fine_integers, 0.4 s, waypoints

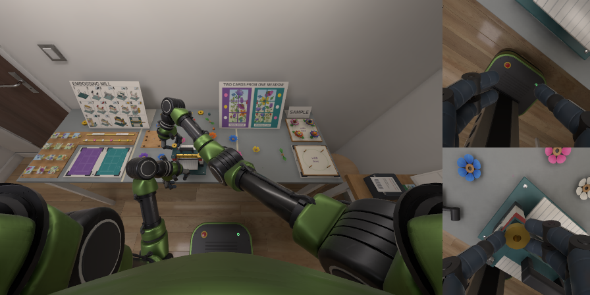R 537 253 142, 1 0 -100, 69 -72 1, 19, tips 0 -19 146, 12 18 147, -12 16 147. L 343 200 131, 0 0 -100, 52 -86 0, 38, tips 0 28 146, 12 -27 147, -12 -27 147. Base. Head 0 57. Camera 103 2 800, 54 0 -84, 0 -100 0
53731,25340,14226,29053,11724,196,1897,0,-1912,14552,1151,1766,14731,-1152,1623,14672,34286,20012,13141,30232,8425,-45,3816,0,2838,14551,1151,-2662,14688,-1152,-2714,14662,0,0,0,-1,10002

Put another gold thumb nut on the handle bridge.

53763,25369,14203,31207,2965,122,392,0,-1387,14320,1151,1062,14522,-1151,1215,14554,34342,19914,13205,30265,8385,141,3808,0,2812,14545,1151,-2694,14695,-1152,-2714,14650,21,14,-3,-4,10002
